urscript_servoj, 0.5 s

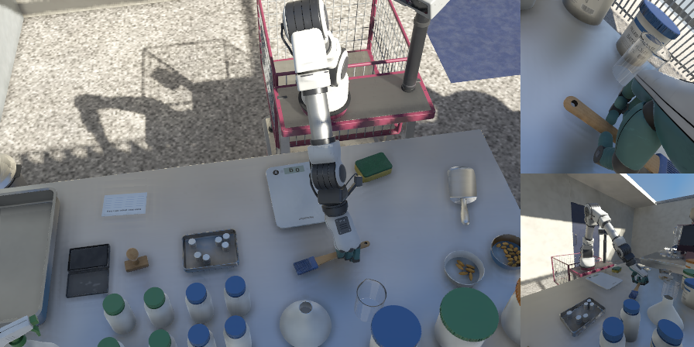R joints 29 31 24 110 16 7 -40, 889 -161 924, 0 -1 -100, 98 21 0, 4, tips 18 33 107, 19 59 108, 6 44 66, -10 42 58. Camera 1644 -415 2253, -62 4 -78, 12 99 -5
servoj([0.5065, 0.5419, 0.4109, 1.9184, 0.2792, 0.1228, -0.6911])
rq_move(245)
set_thumb([0.018, 0.033, 0.107])
set_index([0.019, 0.059, 0.108])
set_middle([0.006, 0.044, 0.066])
set_ring([-0.010, 0.042, 0.058])

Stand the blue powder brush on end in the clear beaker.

servoj([0.4963, 0.4949, 0.3946, 1.9000, 0.2802, 0.1854, -0.6731])
rq_move(255)
set_thumb([0.019, 0.040, 0.103])
set_index([0.020, 0.051, 0.103])
set_middle([0.006, 0.045, 0.063])
set_ring([-0.010, 0.043, 0.056])
